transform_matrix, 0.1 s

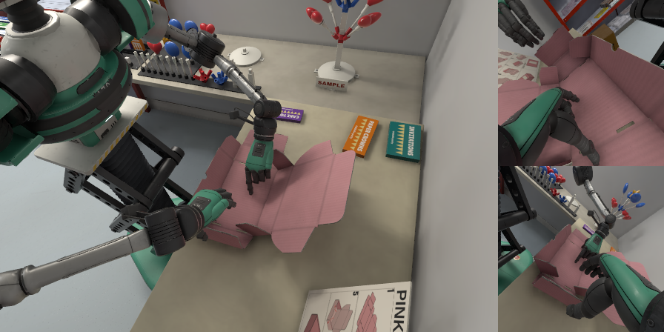R 403 -132 151, 1 7 -100, -3 100 7, 73, tips 15 3 124, 21 91 126, 3 91 125, -13 91 122, -28 92 108. L 418 101 12, 2 -2 -100, -2 100 -2, 75, tips 15 17 120, 15 -103 124, 6 -44 74, -10 -40 66, -22 -39 59. Base. Camera 670 -374 773, -30 53 -79, 92 37 -11
right matrix: -0.999 -0.030 0.012 0.403 -0.029 0.997 0.068 -0.132 -0.014 0.068 -0.998 0.151; gripper: 0.073; thumb: 0.015 0.003 0.124; index: 0.021 0.091 0.126; middle: 0.003 0.091 0.125; ring: -0.013 0.091 0.122; little: -0.028 0.092 0.108
left matrix: -1.000 -0.022 0.018 0.418 -0.022 1.000 -0.022 0.101 -0.017 -0.022 -1.000 0.012; gripper: 0.075; thumb: 0.015 0.017 0.120; index: 0.015 -0.103 0.124; middle: 0.006 -0.044 0.074; ring: -0.010 -0.040 0.066; little: -0.022 -0.039 0.059
base: 0.000 0.000 0.000

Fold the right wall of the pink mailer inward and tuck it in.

right matrix: -1.000 -0.029 0.005 0.405 -0.027 0.979 0.204 -0.142 -0.011 0.204 -0.979 0.155; gripper: 0.074; thumb: 0.015 0.003 0.125; middle: 0.004 0.091 0.125; little: -0.028 0.093 0.108
left matrix: -1.000 -0.020 0.006 0.415 -0.019 0.999 0.029 0.104 -0.007 0.029 -1.000 -0.002; gripper: 0.060; thumb: 0.016 0.016 0.121; index: 0.017 -0.091 0.127; little: -0.021 -0.039 0.060
